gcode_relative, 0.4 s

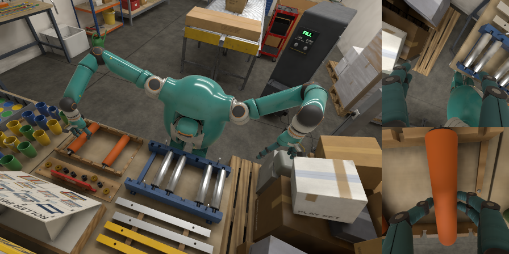R 325 -550 62, 0 1 -100, 0 -100 -1, 40, tips 0 -29 145, 12 28 147, -12 28 146. L 254 417 337, 0 0 -100, 45 -89 0, 126, tips 0 75 145, 12 -74 147, -12 -74 147. Base. Camera 789 137 930, -67 -12 -73, -31 94 12

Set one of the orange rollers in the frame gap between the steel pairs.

T1 G91 G1 X6.8 Y26.7 Z85.5 A0.0 B0.0 C0.0 S25.1
T1 M100 (index) 0.0 -0.3 -1.2
